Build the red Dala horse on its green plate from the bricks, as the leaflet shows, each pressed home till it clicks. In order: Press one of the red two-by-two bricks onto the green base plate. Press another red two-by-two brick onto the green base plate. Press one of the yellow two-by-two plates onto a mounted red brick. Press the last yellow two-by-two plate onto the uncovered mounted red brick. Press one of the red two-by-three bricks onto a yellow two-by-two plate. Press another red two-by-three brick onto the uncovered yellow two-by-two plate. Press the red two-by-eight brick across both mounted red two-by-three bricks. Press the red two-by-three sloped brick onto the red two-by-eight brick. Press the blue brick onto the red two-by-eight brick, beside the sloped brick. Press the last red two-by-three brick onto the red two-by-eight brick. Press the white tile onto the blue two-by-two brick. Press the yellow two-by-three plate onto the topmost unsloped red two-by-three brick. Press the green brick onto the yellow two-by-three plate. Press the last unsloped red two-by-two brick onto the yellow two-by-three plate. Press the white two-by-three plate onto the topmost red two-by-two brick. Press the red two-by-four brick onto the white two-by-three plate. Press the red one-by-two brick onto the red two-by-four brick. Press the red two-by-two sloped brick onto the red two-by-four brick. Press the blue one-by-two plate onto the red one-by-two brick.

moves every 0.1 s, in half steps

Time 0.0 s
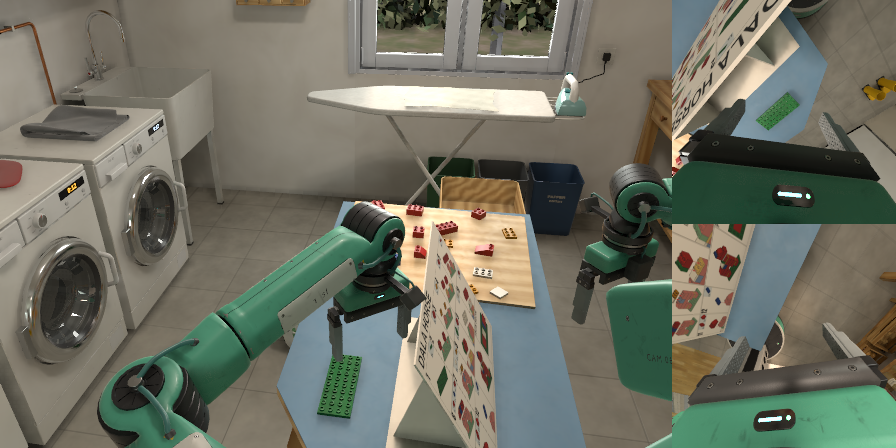C530 R608649430500600500590500543110e695608399 L511658420501600500410501457110e445623356

R499498497 L499498497
R499494497 L499494497
R499484497e497486503 L499486497e502488501
R499472497e497472503 L500474496e502476501
R500460496e497462503 L500460496e502464501
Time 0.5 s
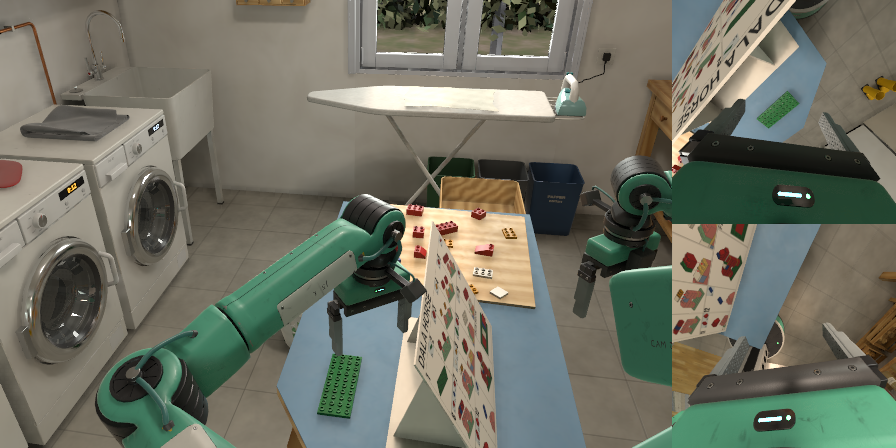C530 R608646430500600500590500543110e695605399 L511655421500600500410500457110e445620356

R500450496e497456503 L500450496e502458501
R500444496e497454503 L499444497e503452503
R499450497e497454503 L499450497e503456503
R499456497e497456503 L499458497e502460501
R499458497e497458503 L499460497e502460501
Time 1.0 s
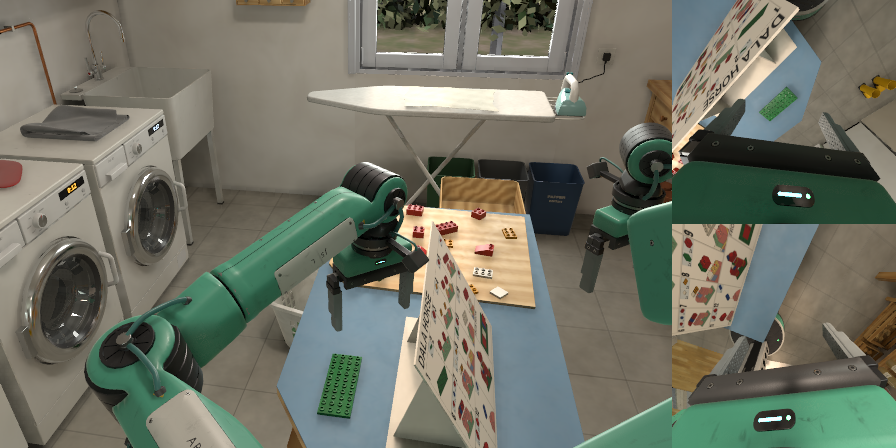C530 R608633430500600500590500543110e695593399 L511642420500600500410500457110e446608356

R499456497e497458503 L499456497e502460501
R500458496e497460503 L499458497e502462501
R500460496e497460503 L499458497e502462501
R499460497e497460503 L499458497e502462501
R499460497e497462503 L500462496e502464501
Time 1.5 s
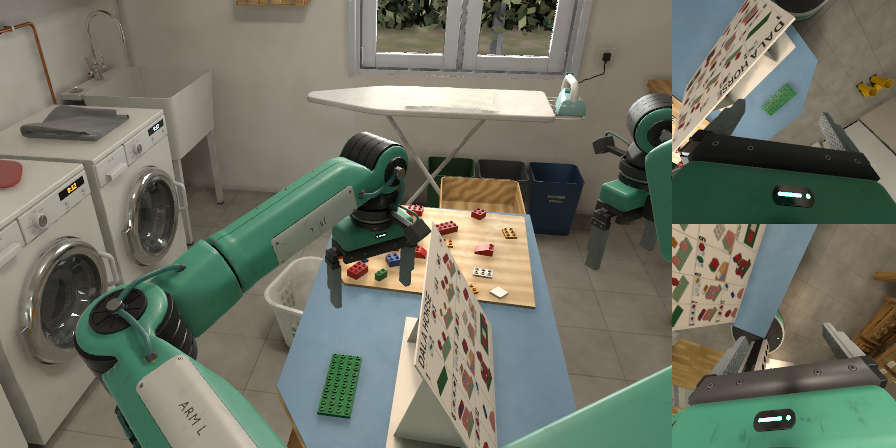C530 R608621430500600500590500543110e695583399 L510630421501600500410500457110e446597356

R499462497e497462503 L500464496e502466501
R500462496e497462503 L499462497e502464501
R500460496e497462503 L499460497e501464503
R499462497e497462503 L500462496e501464503
R499464497e497462503 L500464496e502466501
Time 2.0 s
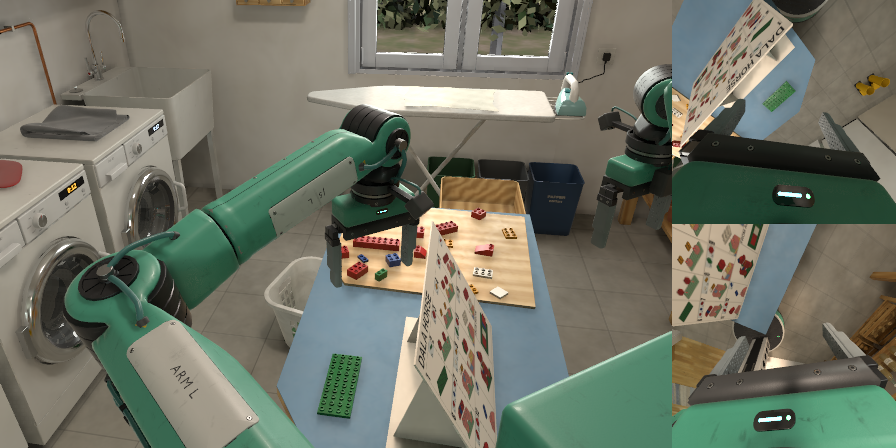C530 R609612430500600500590500543110e695573399 L511620420500600500410500457110e445587356

R499472497e499464504 L499472497e502472501
R500484496e497476503 L499486497e502484501
hold
hold
hold
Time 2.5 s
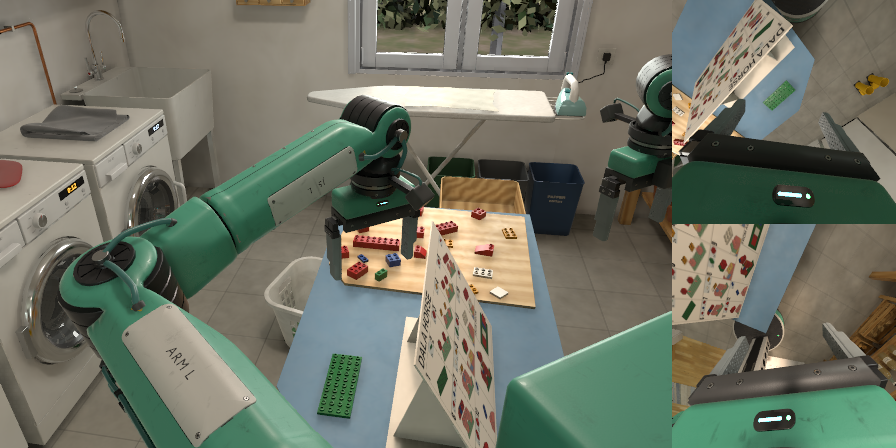C530 R609609430500600500590500543110e695568399 L511618421500600500410500457110e445583356

R497496497
hold
B500502498
B501506494
B503512489
B504517483
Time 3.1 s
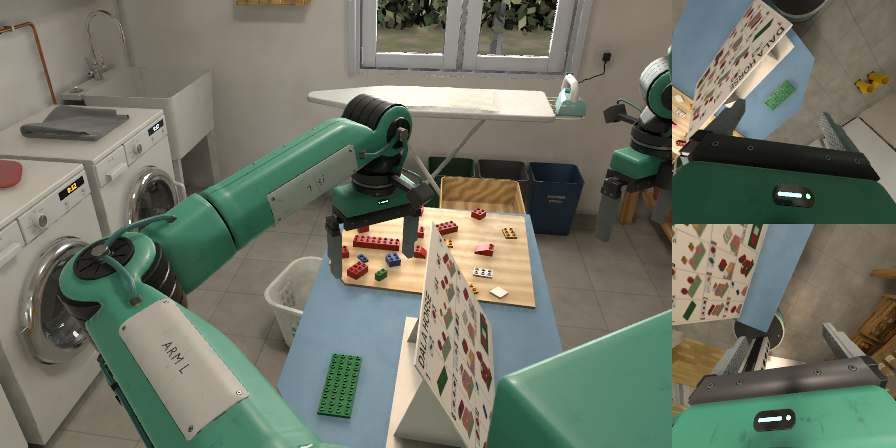C530 R609609428500600500591500541110e694568396 L511618421500600500409500459110e444583358

B505523477
B507529472
B508534467
B509538462
B511543458
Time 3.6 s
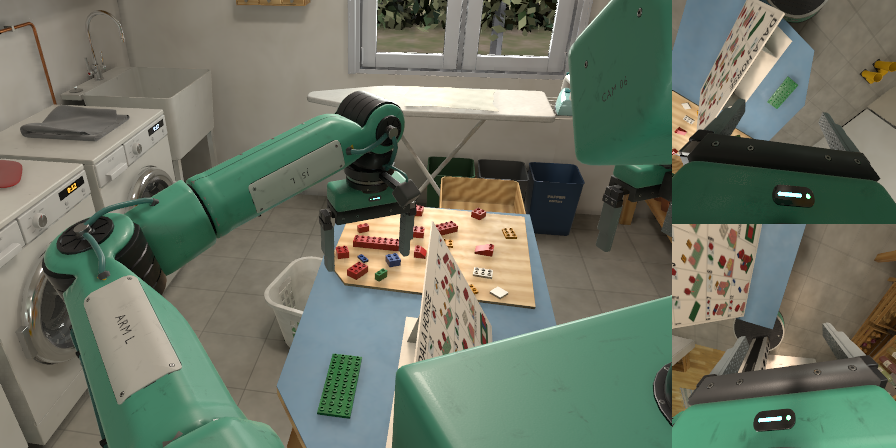C530 R607609420500600500595500530110e689568379 L509618424500600500405500470110e436583368

B512547454
B513552449
B514556445
B516559441
B517562439
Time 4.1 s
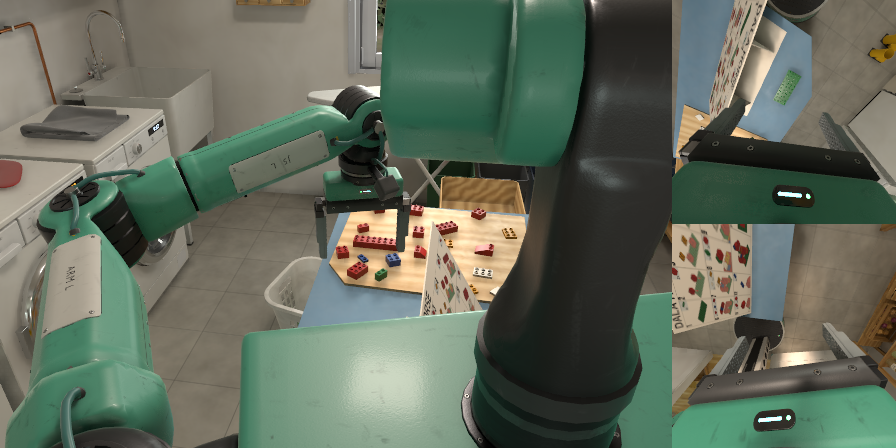C530 R602609406500600500599500510110e675568351 L507618430500600500401500490110e425583389

L498498499 B517565436
B518567433
B519569432
B519570431
B519571429
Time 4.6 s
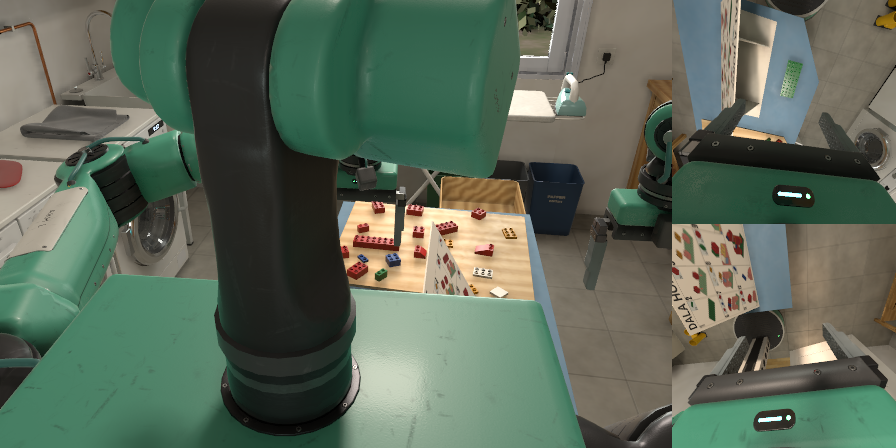C530 R593609391500600500599500485110e650568319 L507618438500600500401500515110e417583419

B520572428
B520572428
B520572429
B519571430
B519570430
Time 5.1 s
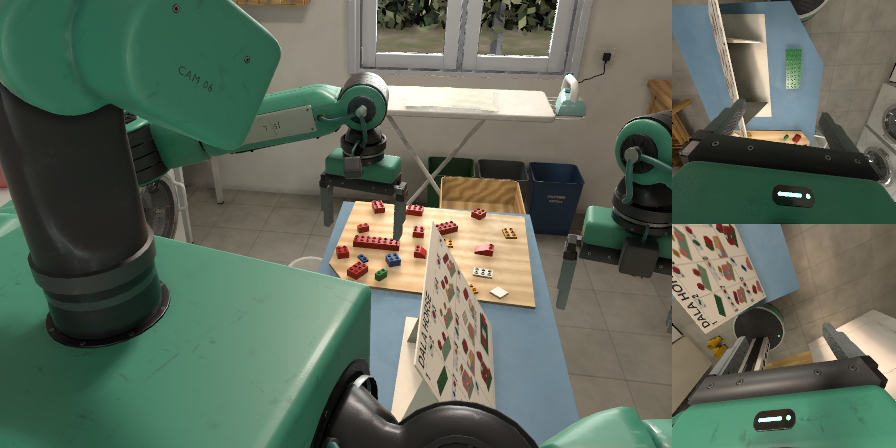C530 R580609379500600500592500462110e615568293 L508618446500600500408500538110e417583451

B519568432
B518567434
B517564437
B516561439
B515558443
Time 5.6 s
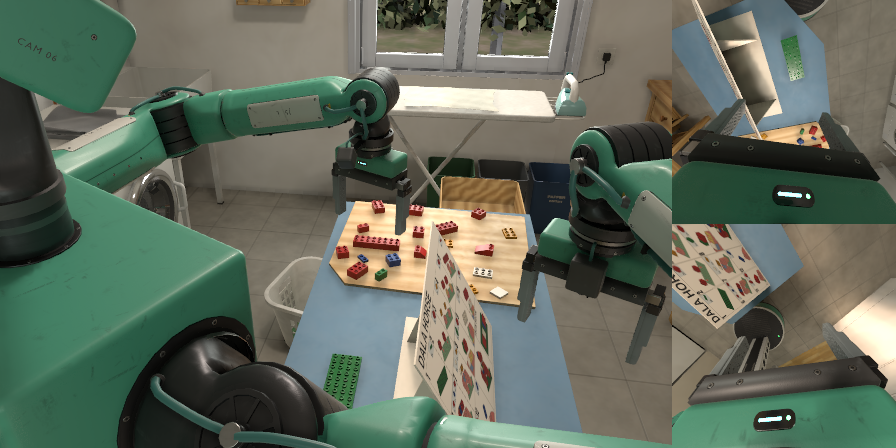C530 R565609370500600500580500440110e578568278 L512618452500600500420500560110e425583480

B514555446
B513551450
B512546454
B511542459
B509537463
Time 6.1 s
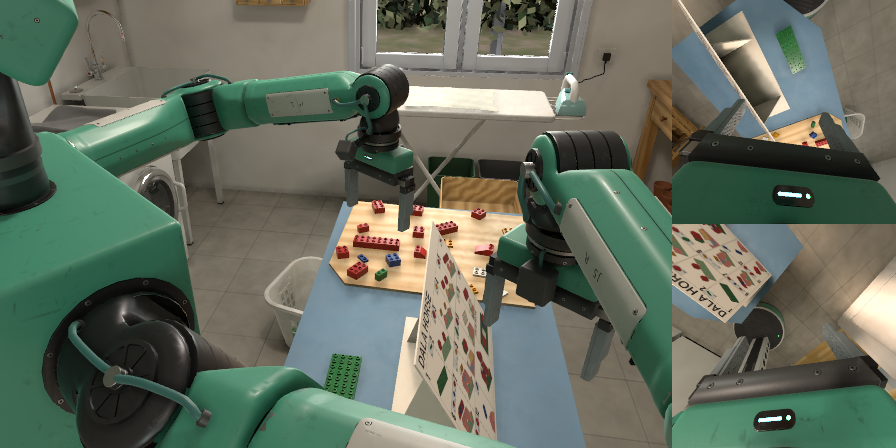C530 R552609366500600500567500426110e549568274 L515618457500600499433500574110e435583500

B507532468
B506527473
B505522479
B504516484
B502511490
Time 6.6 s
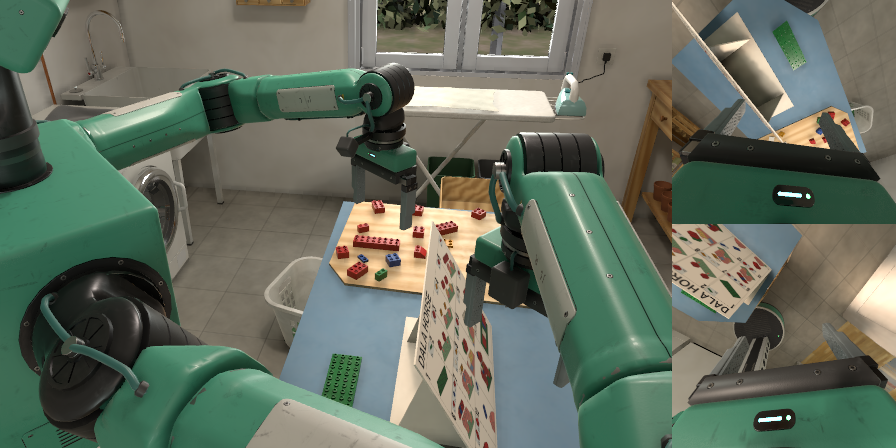C530 R546609365500600500561500420110e534568273 L517618459500600499440501580110e441583509

B501505495
hold
hold
hold
hold
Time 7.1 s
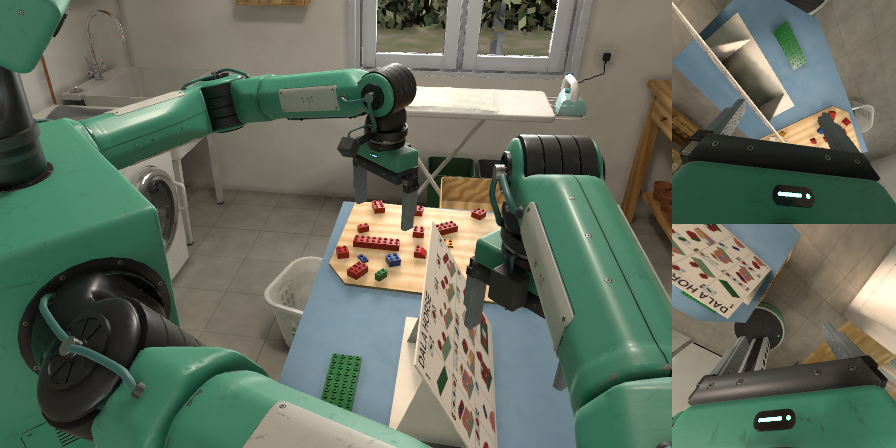C530 R546609364500600500560500420110e532568273 L518618458500600500440500580110e442583510

hold
B500501499
B499504496
B499509491
B498515485
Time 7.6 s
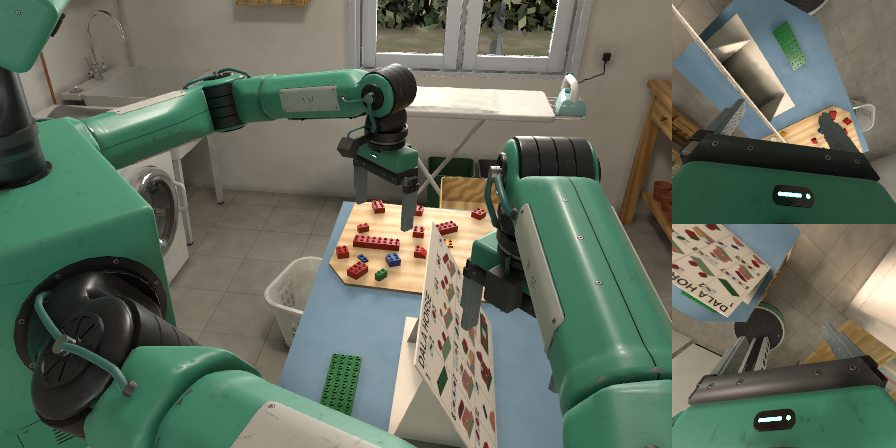C530 R545609364500600500559500419110e530568273 L518618458500600500441500581110e442583511

B497521479
B497527473
B497533468
B496538463
B495542458
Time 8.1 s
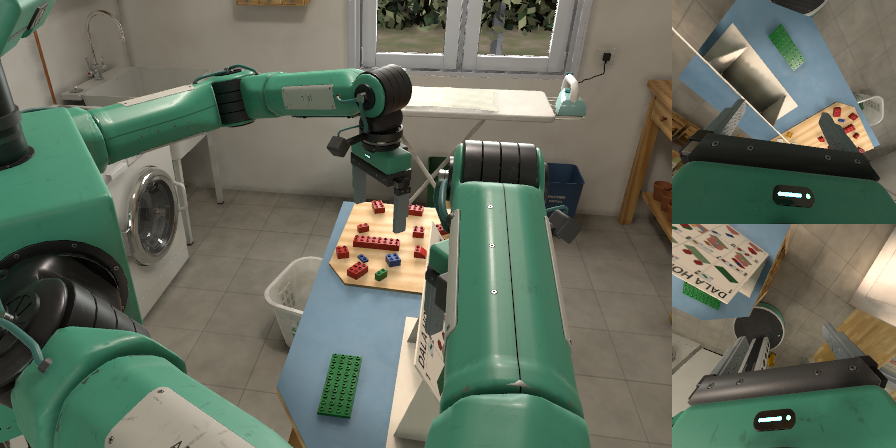C530 R533609360500600500550500414110e508568272 L516618457500600500450500586110e446583518

B496546453
B496551448
B495556444
B494559441
B495563438
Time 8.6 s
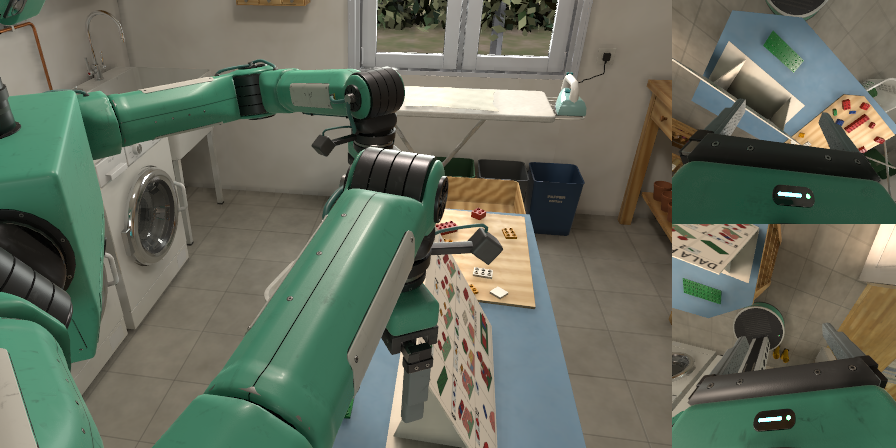C530 R507609357500600500530500405110e469568274 L512618455500600500470500595110e456583528

B495566435
B495569432
B494570430
B494572428
B495573427
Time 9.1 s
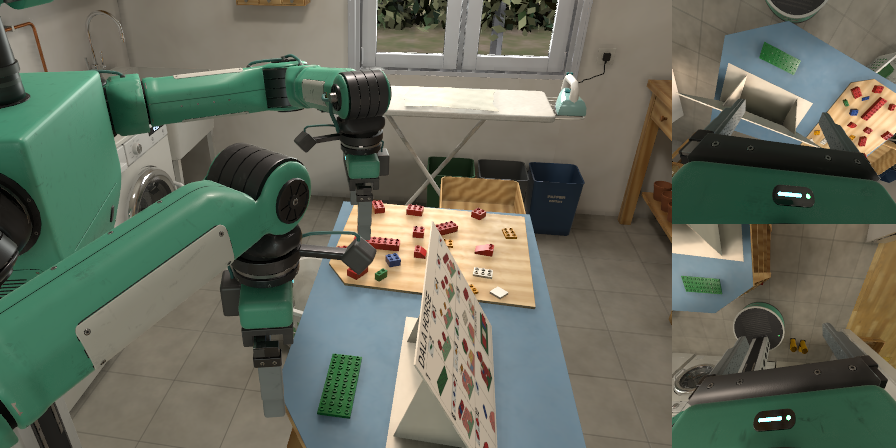C530 R477609360500600500504500400110e419568290 L507618454500600500496500600110e471583538

B495575426
B495575425
B495575425
B495574426
B494573427
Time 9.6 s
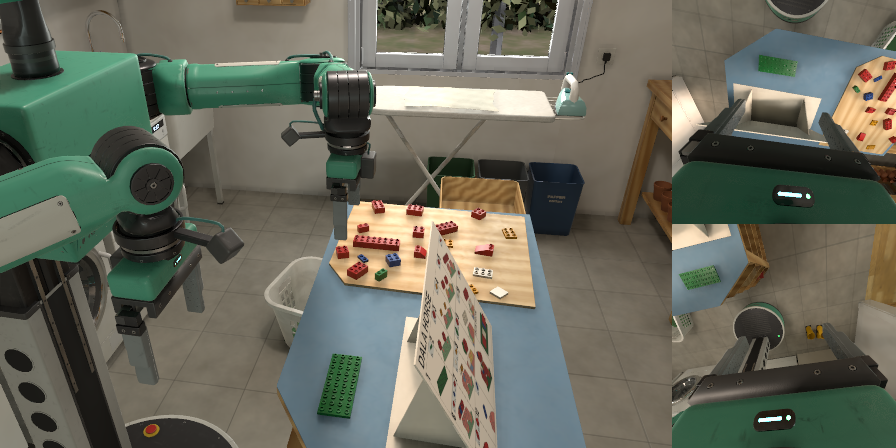C530 R447609372500600500477500403110e372568321 L501618454500600500523500597110e491583545

B494572428
B495570430
B495568433
B495565436
B495562438
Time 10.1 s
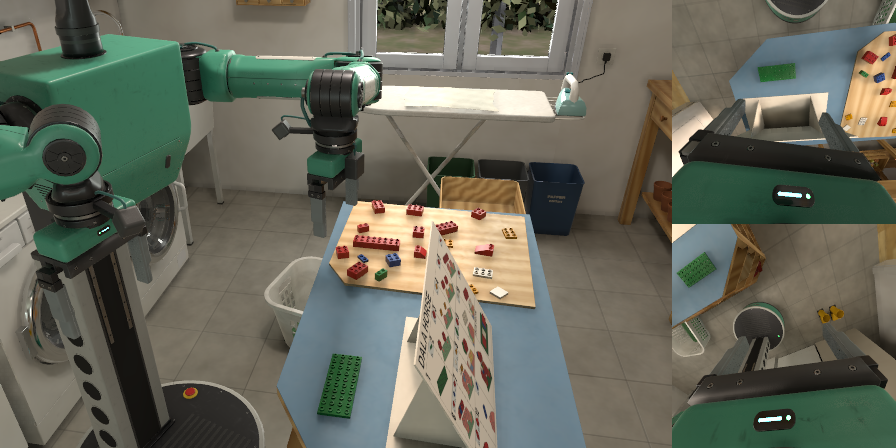C530 R423609390500600500453500412110e337568360 L497618455500600500547500588110e509583546

B495558442
B495554446
B495550450
B496546454
B496541459
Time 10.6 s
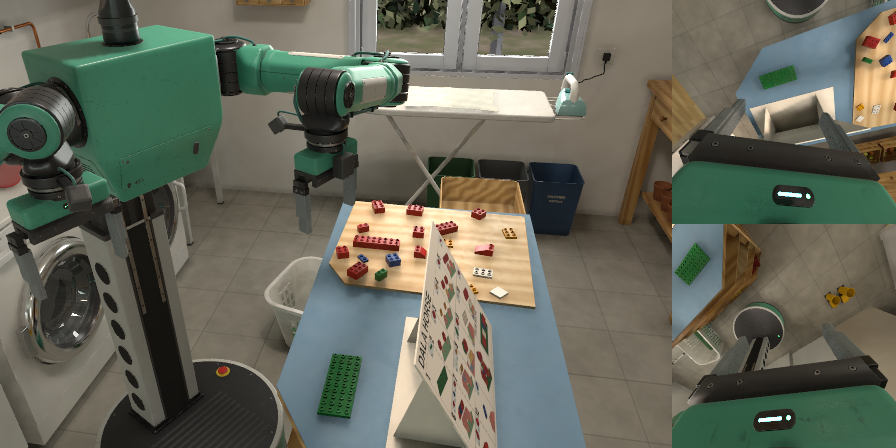C530 R409609407500600500437500422110e318568395 L493618457500600500563500578110e524583543

B496536464
B496531469
B497525475
B498520480
B499514486
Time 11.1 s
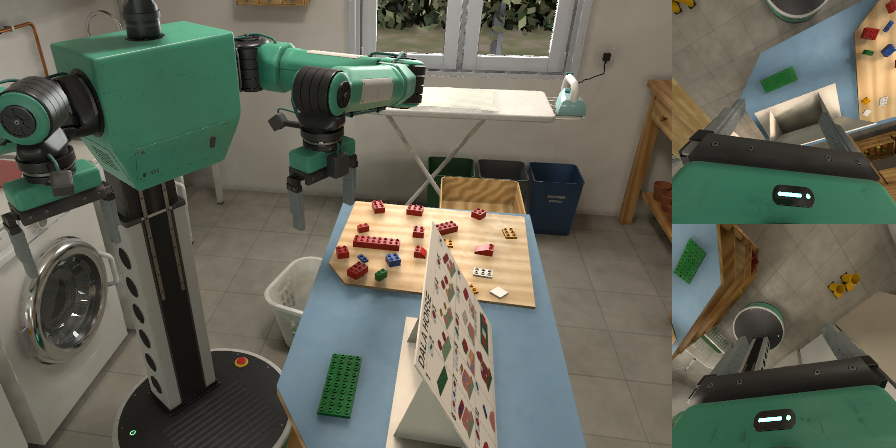C530 R403609416500600500430500429110e311568416 L492618458500600500570500571110e531583541

B499508492
hold
hold
hold
hold
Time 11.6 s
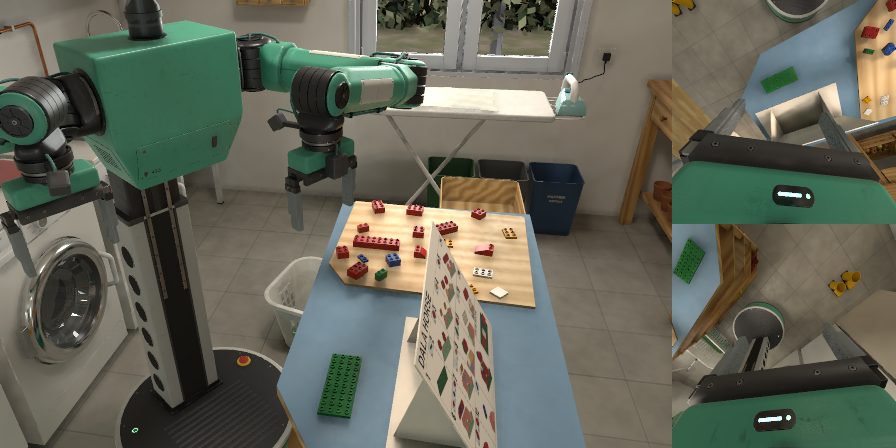C530 R402609417500600500429500430110e310568418 L491618458500600500571500570110e532583540

hold
hold
hold
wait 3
L500498506
hold
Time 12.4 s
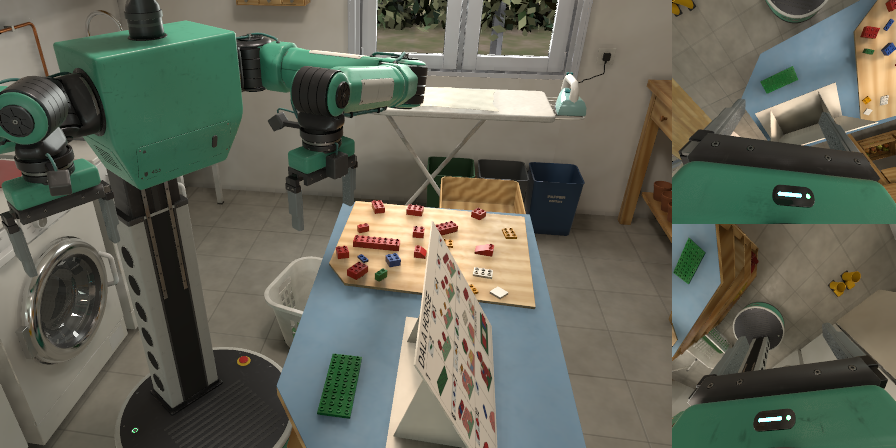C530 R402609417500600500429500430110e310568418 L491618458500600500571500570110e532583540

L500496506
hold
hold
hold
L508502514e507494511
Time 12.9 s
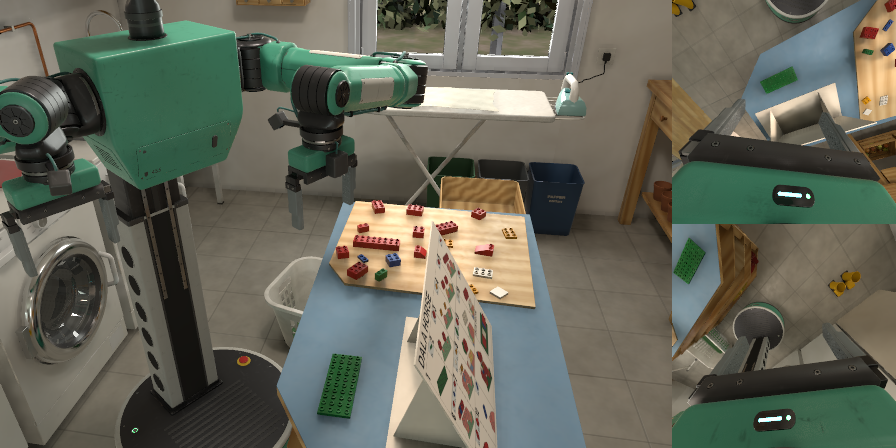C530 R402609417500600500429500430110e310568418 L491617459500600500571500570110e532583541

L514504525501500498500e511484521
Re505502498 L524506539e520482537
L531508548500496500500e525496548
L539508560498484499500e529500560
L543516567500468500500e530512569
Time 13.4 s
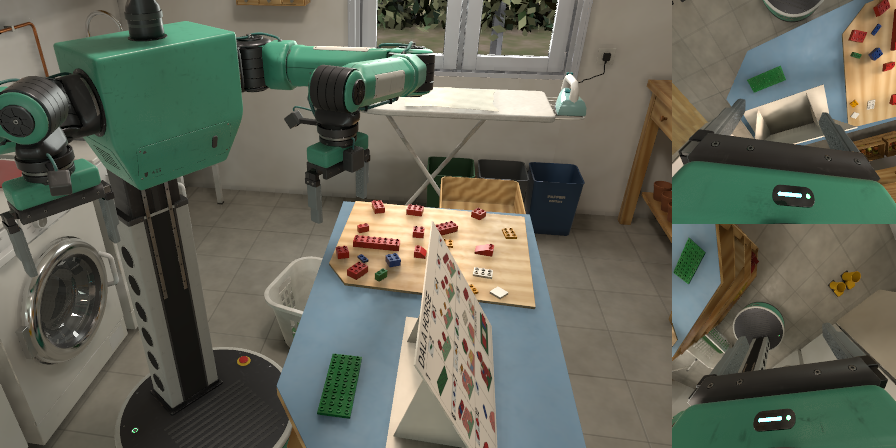C530 R402609417500600500429500430110e310568418 L498620469501600500567500574110e538580552

Re503496499 L544512570500456500500
L546512571500450500500
L546514571500444500500
L544516570500438500500
L545512568500434500500
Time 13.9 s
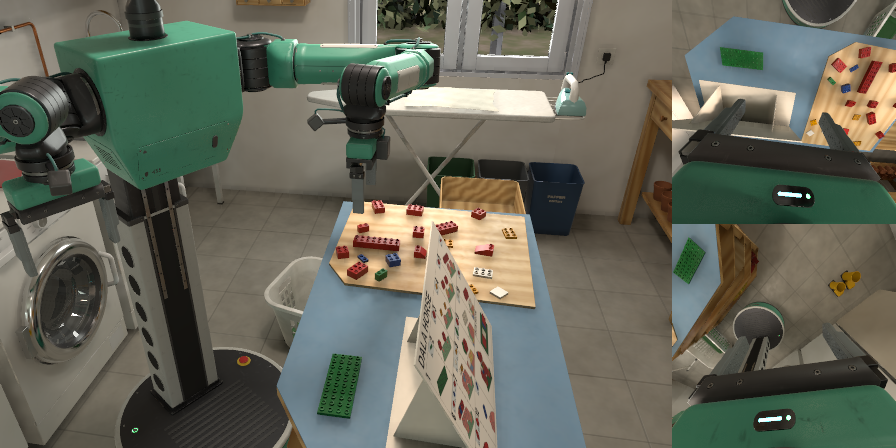C530 R402609417500600500429500430110e310568418 L512624488501600500519500598110e545582573

L546514571500432500500
L546514571500428500500
L544514570500426500500
L544514570500426500500
L545514568500426500500
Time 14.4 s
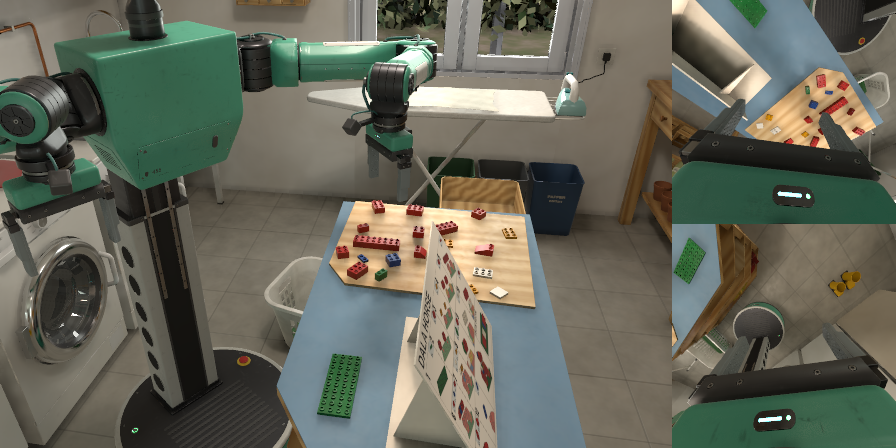C530 R402609417500600500429500430110e310568418 L525629507500600500452500588110e547585595

L545514568500426500500
L544514570500426500500
L544514570500428500500
L545512568500430500500
L545514568501434498500
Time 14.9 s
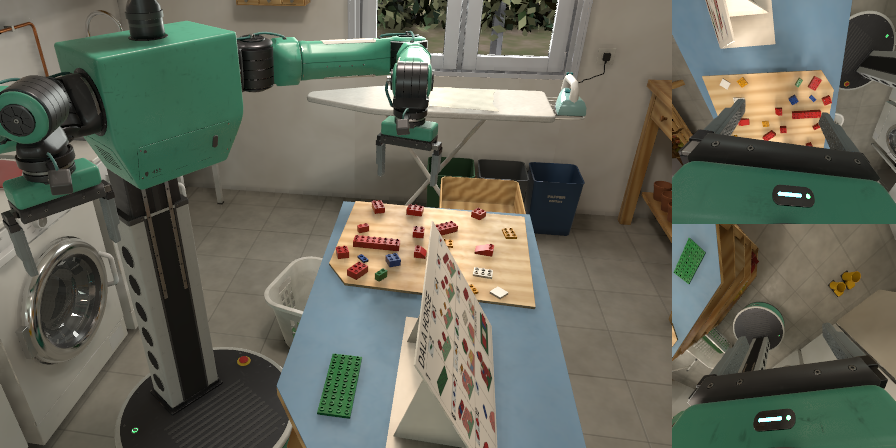C530 R402609417500600500429500430110e310568418 L536632523500600500410500544110e544587616

L545514568501438498500
L545514568500444500500e479496567
L544514570500450500500e477494562
L542512569500458500500
L541514567500468500500
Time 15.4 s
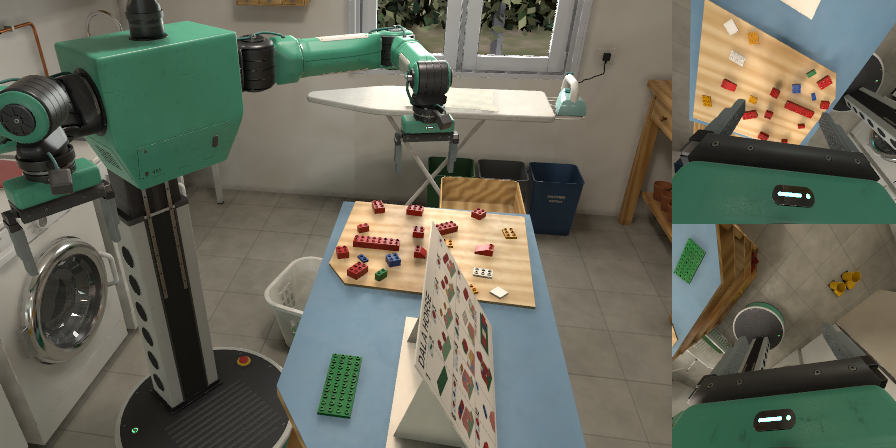C530 R402609418500600500429500430110e310568418 L550637543500600500400500492110e538587634

L538512557500482500500
L530508545
L520504531
L511502521
L505500510
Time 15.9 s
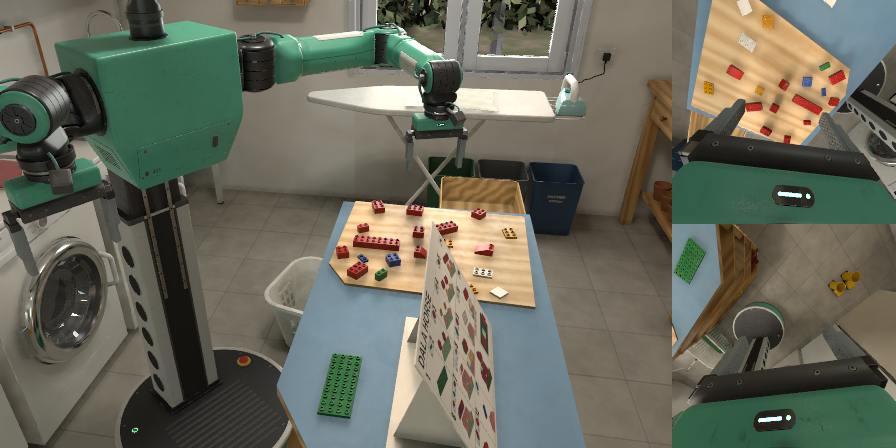C530 R402609418500600500429500430110e310568418 L556639552499600500401499488110e533587643

hold
L497498501
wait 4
L496498499
hold
hold
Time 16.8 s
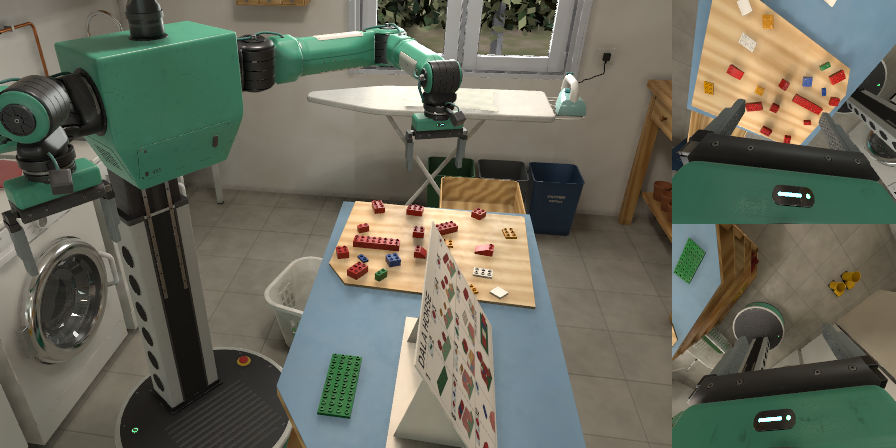C530 R402609418500600500429500430110e310568418 L556639552500600500401500488110e533587643

hold
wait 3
L498514512500500500460
L498532523500502500460
L497552537500504500460
L497568548500510500461
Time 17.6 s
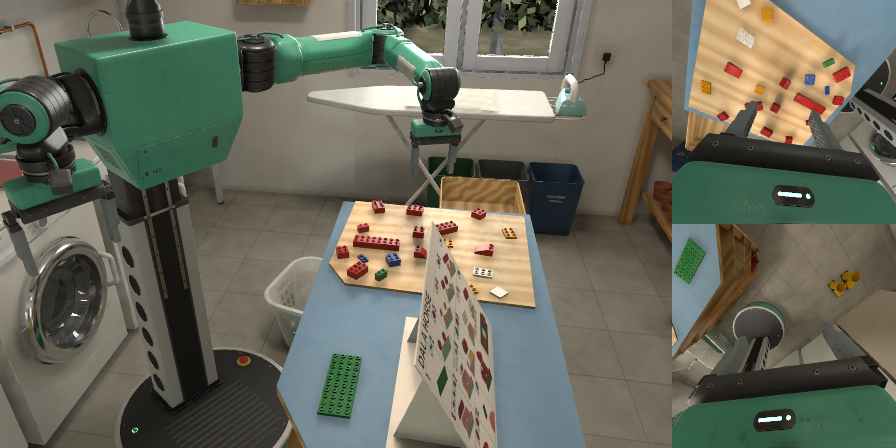C530 R402609417500600500429500430110e310568418 L556644555500600500401500489076e531588646

L496588561500516500500
L496600567500522500500
L495604571500526500500
L497604571500528500500
L497604570500528500500
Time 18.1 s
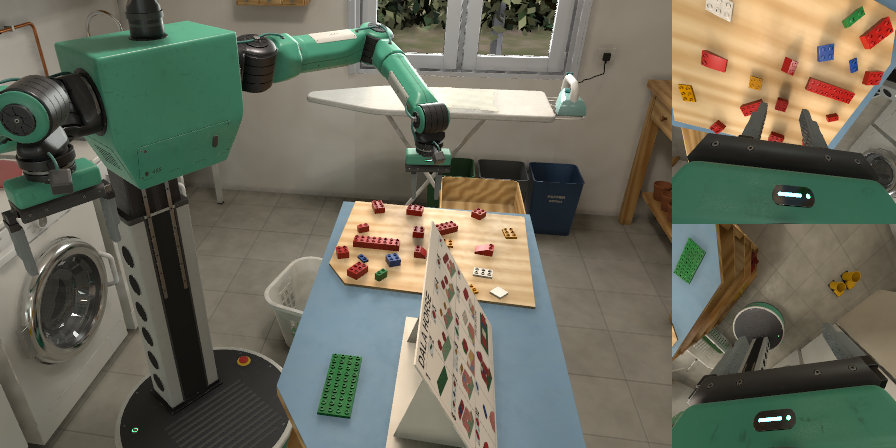C530 R402609418500600500429500430110e310568418 L556670572500600500400500507048e524588656

L497602565501524498500
L495588554499516497500
L496572539498510499500
L498552523
L498534510
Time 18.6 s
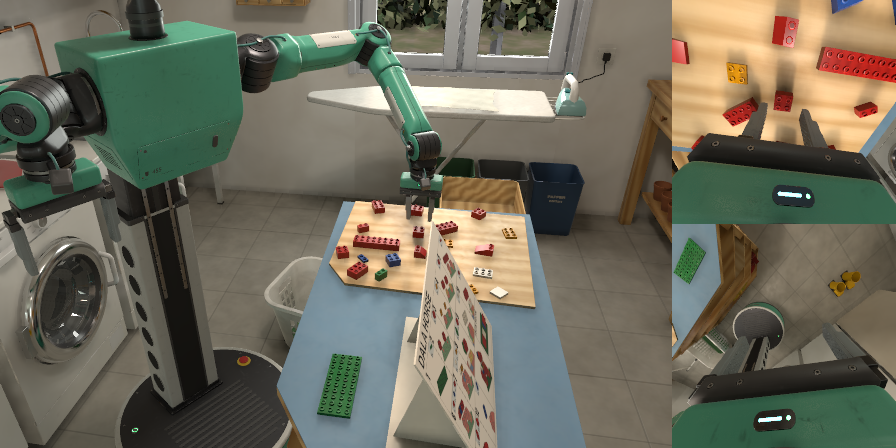C530 R402609418500600500429500430110e310568418 L555695586500600500403500523048e523589658

L497516501
hold
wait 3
L499498502
hold
hold
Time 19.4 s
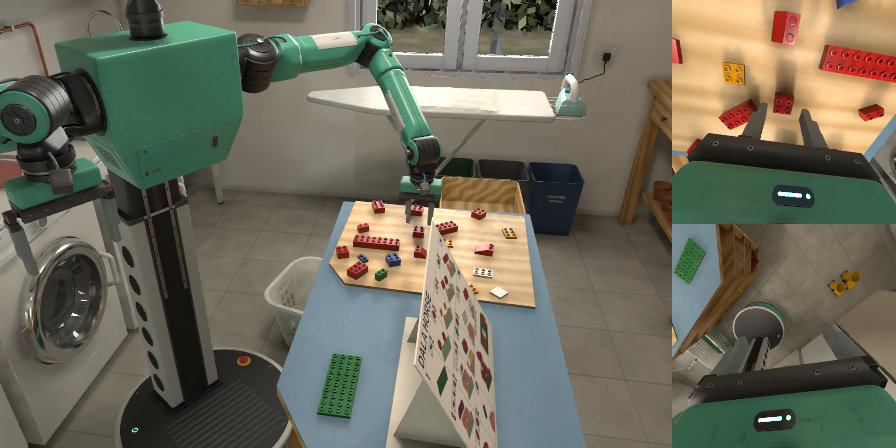C530 R402609418500600500429500430110e310568418 L555697586500600500403500523048e523590657

hold
L499508502502498501500
L500520504502496501500
L501526503500496500500
L499528502
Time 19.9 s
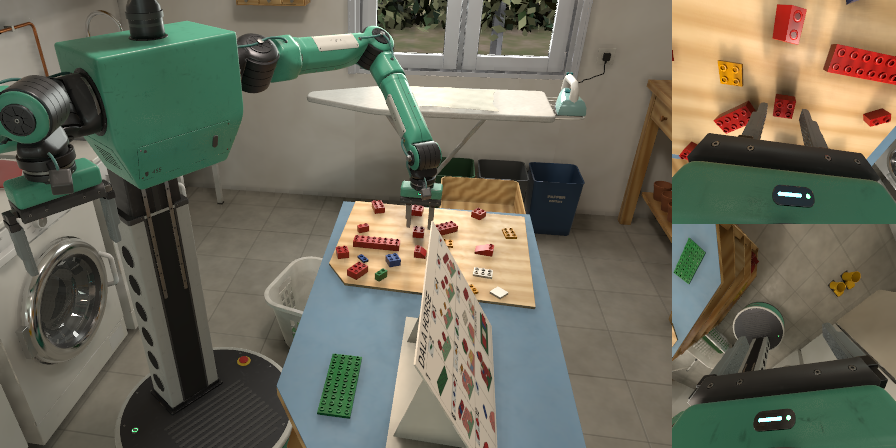C530 R402609418500600500429500430110e310568418 L556702586500600501402500521048e524591655

L499524502500498500500
L499518502
L498510499
L498506499
hold
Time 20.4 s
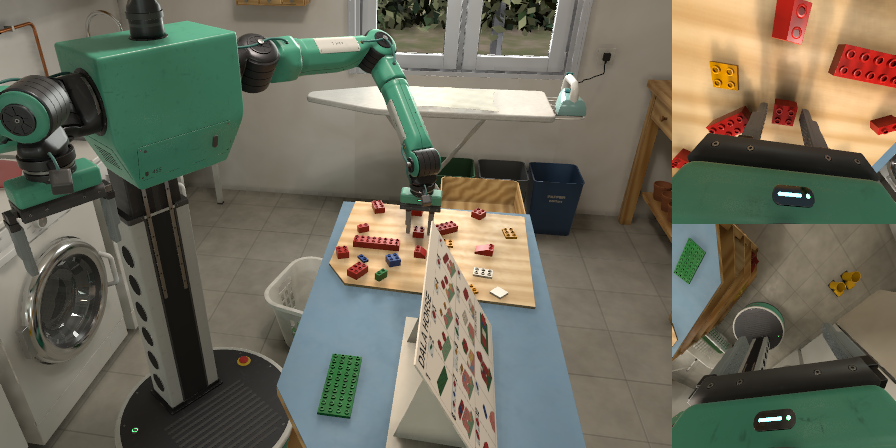C530 R402609418500600500429500430110e310568418 L556706587500600501402500520048e526593654

hold
L499498502500500500460
L499498502500500500460
L497498501500500500460
L497498501498500499469
hold
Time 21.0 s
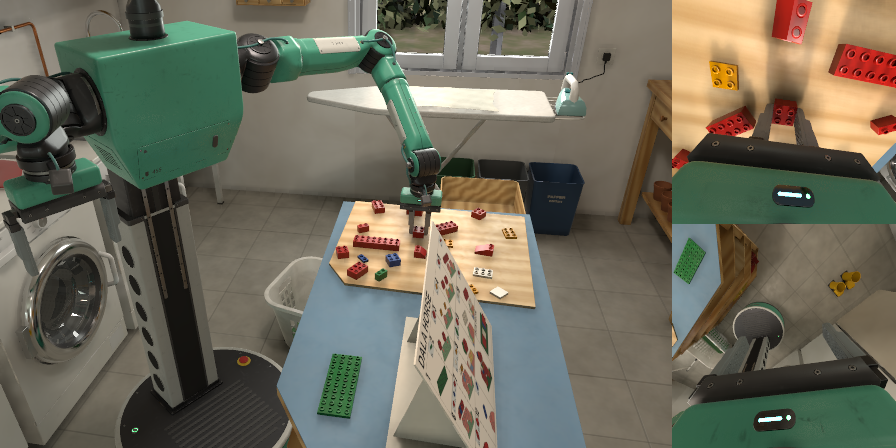C530 R402609418500600500429500430110e310568418 L556706587500600500402500520031e525593654

L498498499500500500500
L498498499
hold
hold
hold
hold
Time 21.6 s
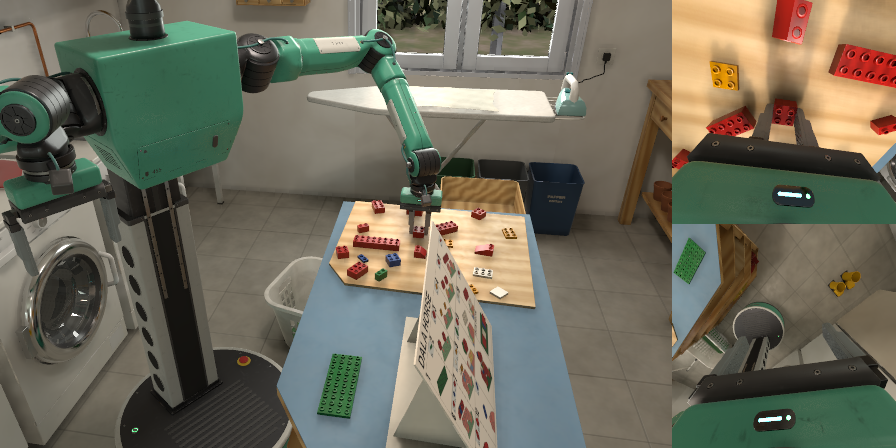C530 R402609418500600500429500430110e310568418 L556706587500600500402500520031e526593654

L497478501
L496458499
L486446480
L470444455
L452458422
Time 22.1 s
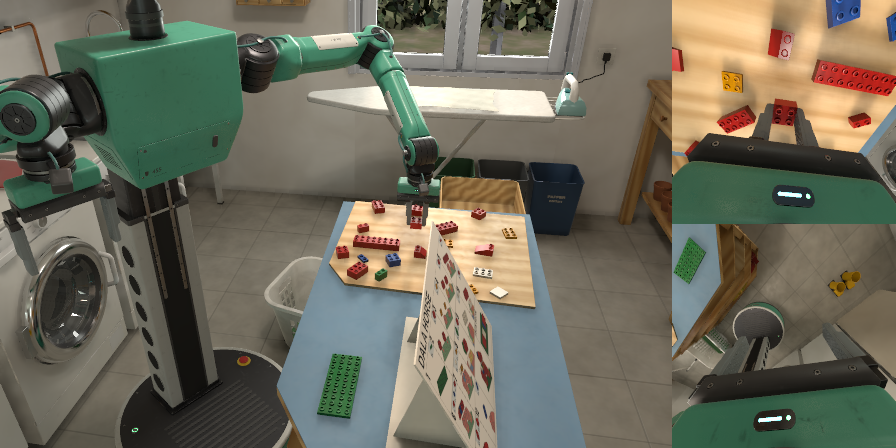C530 R402609418500600500429500430110e310568418 L552694580500600500402500520031e524591656

L440478398e536524449
L435494390e546530430
L433498387
L431500388498498499500
L431498388
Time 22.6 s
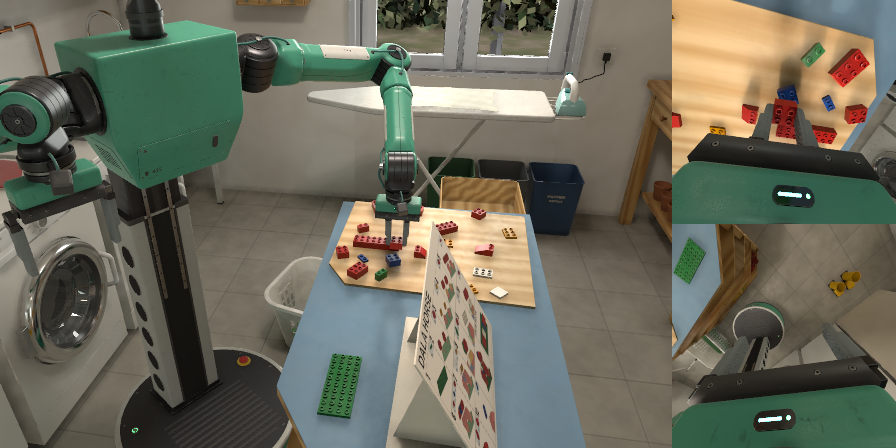C530 R402609417500600500429500430110e310568418 L534693550500600500402500519031e535600638

L431500388
L433500389e532542388
L436500386e526538379
L441498384e518538374
L446500381e509536373
